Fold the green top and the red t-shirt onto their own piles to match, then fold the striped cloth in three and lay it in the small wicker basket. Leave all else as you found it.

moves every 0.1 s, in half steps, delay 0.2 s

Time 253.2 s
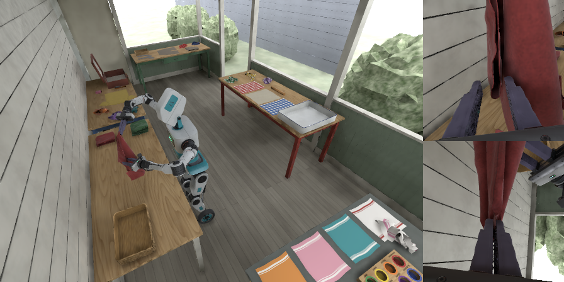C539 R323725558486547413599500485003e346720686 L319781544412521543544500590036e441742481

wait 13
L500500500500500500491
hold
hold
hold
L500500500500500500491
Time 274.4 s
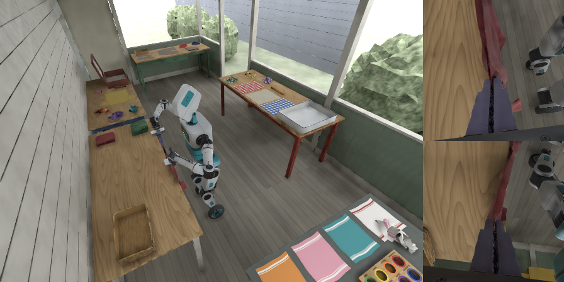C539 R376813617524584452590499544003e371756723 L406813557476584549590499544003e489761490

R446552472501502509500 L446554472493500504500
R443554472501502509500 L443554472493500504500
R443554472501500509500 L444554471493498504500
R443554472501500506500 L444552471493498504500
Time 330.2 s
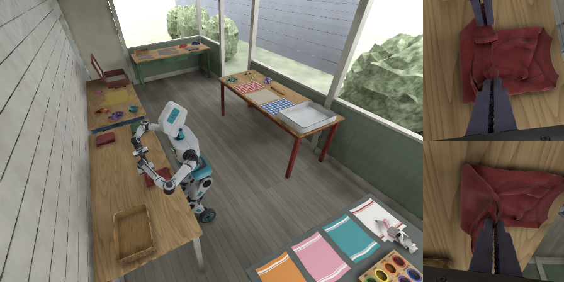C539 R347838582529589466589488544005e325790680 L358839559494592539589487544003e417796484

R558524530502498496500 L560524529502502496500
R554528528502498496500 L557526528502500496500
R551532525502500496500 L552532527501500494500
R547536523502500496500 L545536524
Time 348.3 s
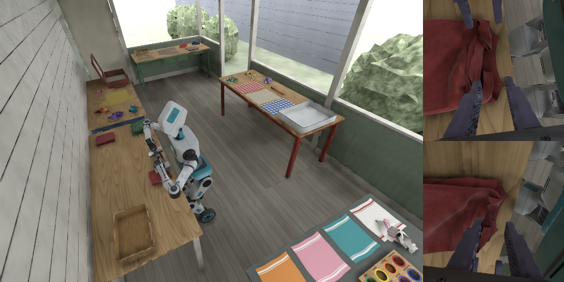C539 R375850596539587470587476543036e328795689 L387851573504590544587476543036e425803481

R423472489501500502505 L442472437496502500506
R424472488499500503500 L442474437
R424472488499500503506 L445474437496500500505
R423472489499500503500 L444472436497500502500
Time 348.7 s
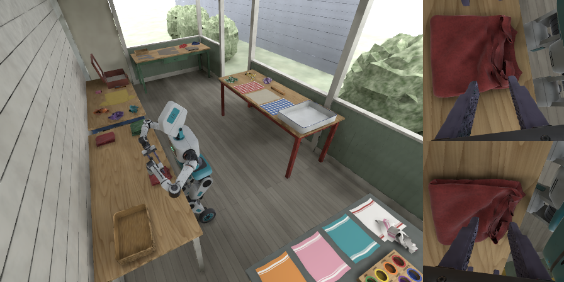C539 R359843594538587470587477543047e328793689 L375843560504591542588477542047e425799480

R423472489 L444472436497500502500
R445480491499500503500e496488486 L459480452
R476492496e500488496 L481492481e495490503
L496498498e500490500
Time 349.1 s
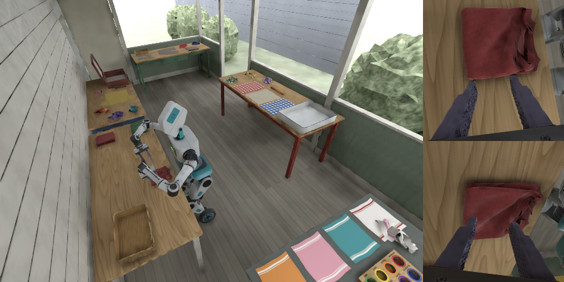C539 R343837592537588469588478543053e327791686 L363837546503591540588478543052e423797481

hold
L500500500498500501500
R498514489503500493500 L491514508503500493500
R493532474509500480500 L475532520509500480500
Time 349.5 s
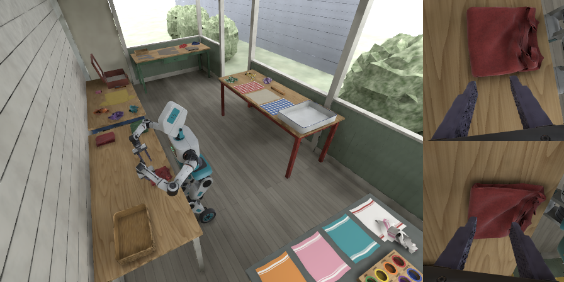C539 R342836591536588469588479543053e327789686 L362837545503592540588478543052e422795481

R490544461514500473500 L463546527514500473500
R491546459515500472497 L459546532515500472500
R491546459515500472500 L462544533514500473500
R491546459514500473500 L463544532514500473500
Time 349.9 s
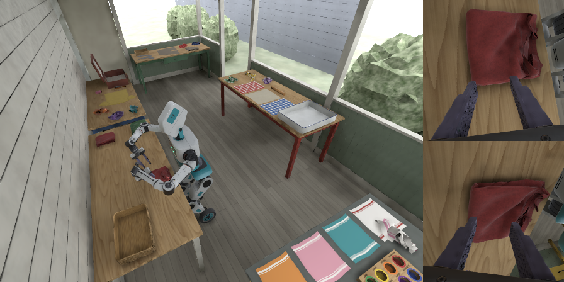C539 R340844584552582477582460541053e324794673 L355845550519586548582459540052e410800489

R496548470509500480500 L472548524509500480500
R504554491504502491500 L493554511504498491500
R508558505 L508558505
R509558506 L510558505e515524493
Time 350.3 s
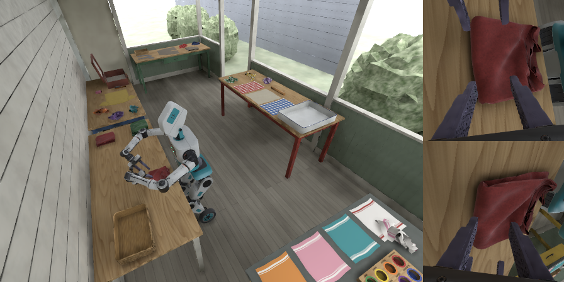C539 R339854578564575483575445538050e323800661 L350854556532578553575445536052e400805497

R507544503 L507544503e507512496
L503520501
hold
R500498500
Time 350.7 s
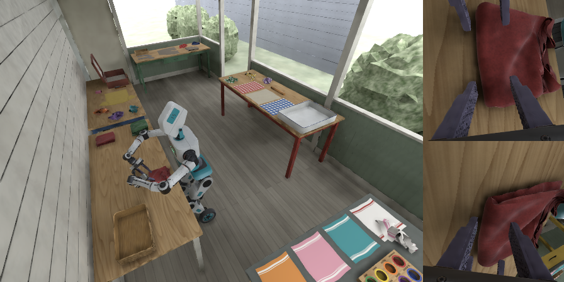C539 R341864579564575482575445537050e323806661 L352865556532578554575445537052e402810497

R500500500
R504504502499500503500 L503502501499500503500
R510508505498500504500 L510506505499500506500
R514510508497500507500 L514510508497500507500
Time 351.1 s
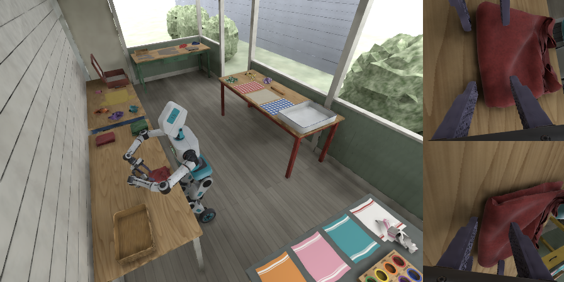C539 R341864579563576482575446537050e323806662 L352865556531579553575446537052e402810496

R516510507497500507496 L514512508496500505494
R512508504498500504500 L512510504498500504500
R505506504498500501490 L509508504500502500489
R505506504500500500490
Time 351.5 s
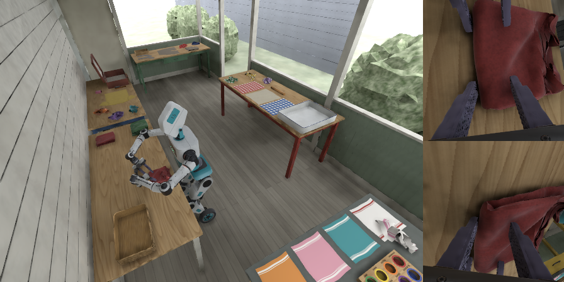C539 R344866581560578480578450538050e324806665 L354866558527581552577450539052e405811494

R503502501500500500496 L505508504501500497493
R503502501
R504504502502498499490 L504504502500500500493
R506504501502500499490
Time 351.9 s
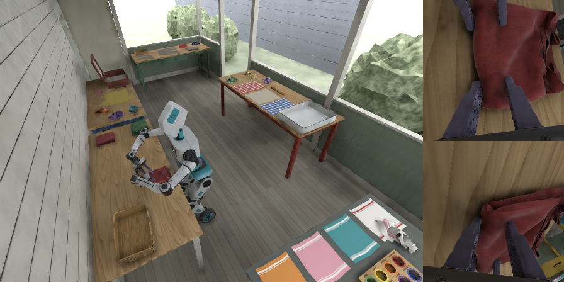C539 R344867581559578480578451538040e324806667 L355867558527581551578450538037e406811494

R506506501502500499490 L503502501
R503504501500500500497 L503504501502500499497
R501502502500500500490 L503504501502500499490
R503504501500500500490 L503504501
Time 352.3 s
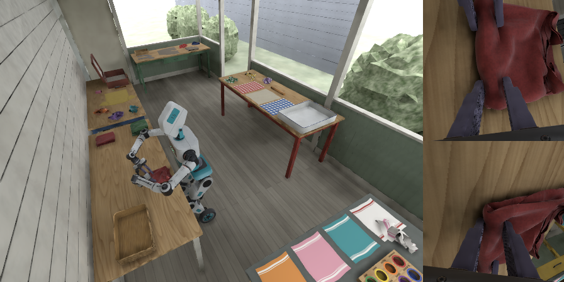C539 R345867581559578480578450538030e324807667 L356868558527581551578450538027e406812494

R503504501
R501502502499500498497 L503504501500500500497
R501502502501500497492 L503504501500500500490
R503504501 L503504501499500498495
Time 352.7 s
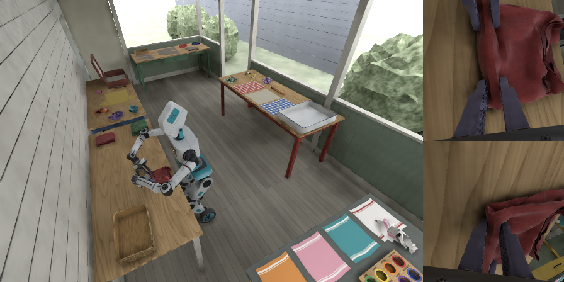C539 R345868581559578480578451539020e324807667 L356868558527581552578450538018e406812493

R503504501501500502496 L501504502
R502504503 L501506502498500501497
R501504502 L503506501
R501506502500500500500 L503506501500500500500
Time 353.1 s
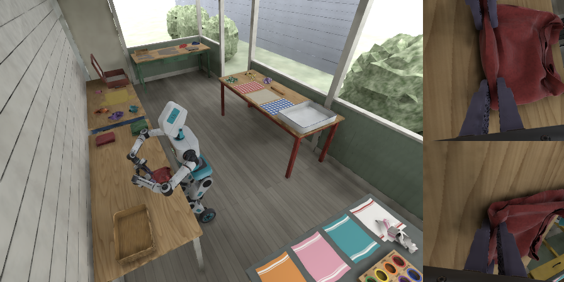C539 R346868582560578480578450538012e324807667 L356869559528581552577449538014e406812494

hold
R500504500
R500504500500500500496 L500504500500500500496
L500504500500500500496
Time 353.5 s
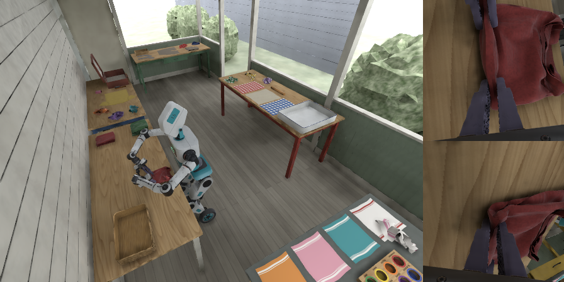C539 R346868582560578480578450538012e324807667 L357869559527581552577449538012e407813493

L500506500
hold
hold
hold
hold
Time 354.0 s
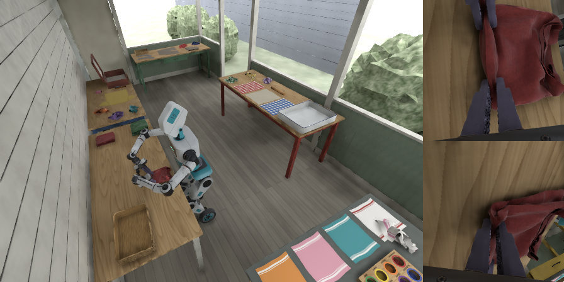C539 R346868582560577480577450538010e324807668 L357868559528581552577449538010e407813493

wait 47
R500504500501500502495 L499506498498500501495
hold
hold
R498506501
hold
hold
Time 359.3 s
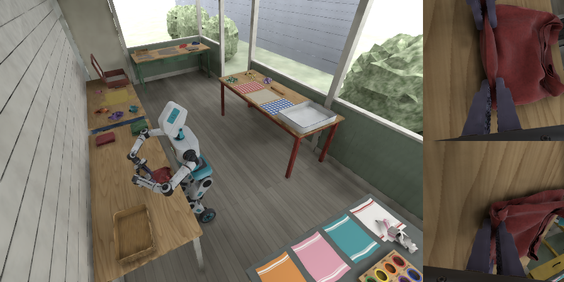C539 R346868582560577480577450538008e324807667 L357868559528581552577449538009e407813493

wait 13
R496478500496500509500 L502480499494500509500
R496452500493500519500 L504452500490500518500
R498440501490500522500 L506440501489500521500
R504444502489500521500e501458528 L506444501491500520500
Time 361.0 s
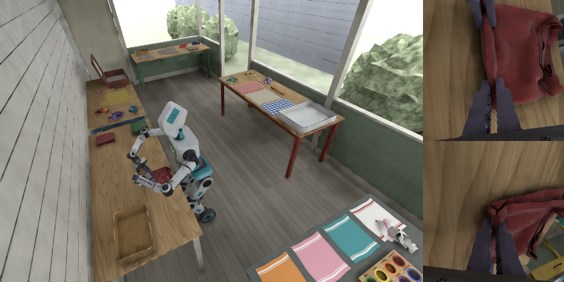C539 R346863582555581478581456539008e324804670 L357864559522584549580456540008e409810491

R504448502488498519500 L504450502491502520500
R507450503490498518500 L506450501491502520500
R507450503491500520500 L507450503491500520500e517462485
R507452503491500520500 L508454505490500518500
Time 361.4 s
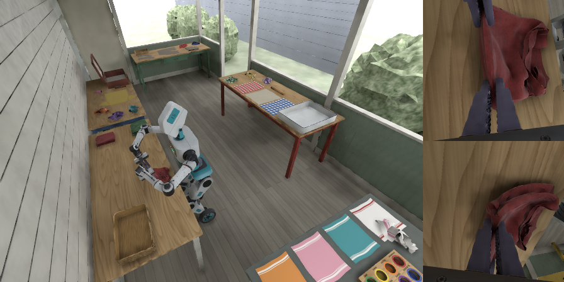C539 R347853582544586473585470542008e324798675 L358853559511590543586470542008e412805488

R508456505491500520500 L509456504490500518500
R509458506488500519500 L509458504491500520500
R510460505488500519500 L510460505491500520500
R513462506491500520500 L510460505491500520500
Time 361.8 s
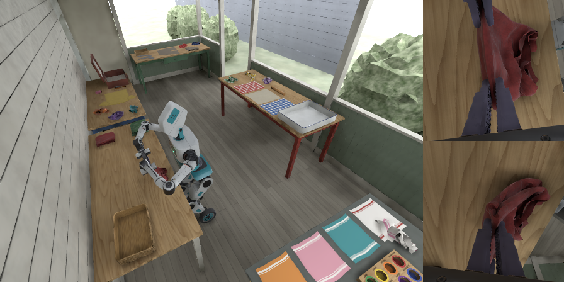C539 R349842583529589465589488544008e326790681 L360842560495593536589488544008e416796485

R513464506491500520500 L513464506490502518500
R511468507491500520500 L513468506491500520500
R514470508491498520500 L514472508491500520500
R514472508490498518500 L514474508490500518500
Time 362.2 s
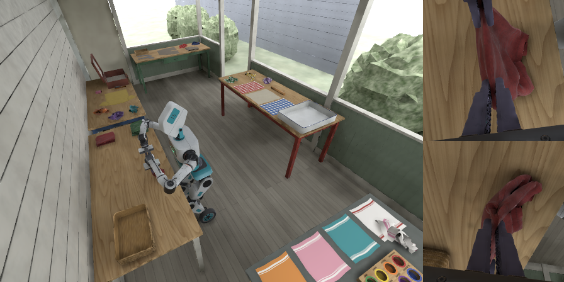C539 R351834584517590459590503544008e327787685 L363835561483594530590502544008e418792484

R513476506492500514500e508478514 L514476508492500514500
R514480508496500509500 L514480508495502508500
R514484508 L515484505498502504500
R510482505499500503500 L512482504499500503500
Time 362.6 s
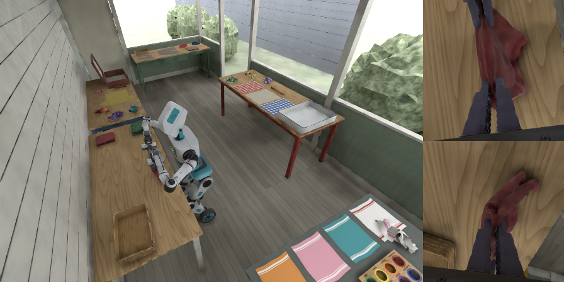C539 R355828586506588454588517544008e329781688 L366829563471593524589516543008e420786483

R490458495495500510500 L490456495495500510500
R466430483491500520500 L466430483489500521500
R456416478487500524500 L456416478487500524500
R455416476486500527500 L453414477486500527500
